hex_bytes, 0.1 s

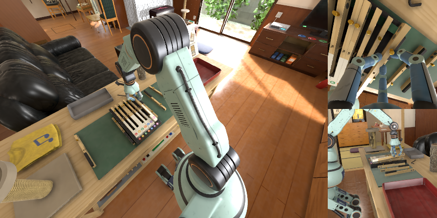R -201 572 491, -5 100 5, 71 0 70, 25, tips 0 -9 147, 22 14 146, -22 14 147. Base. Camera 673, 0 82 57, 100 0 0

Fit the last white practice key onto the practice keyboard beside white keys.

7FB7FC8257F67FE800EC8800800800800800800800800800800800800
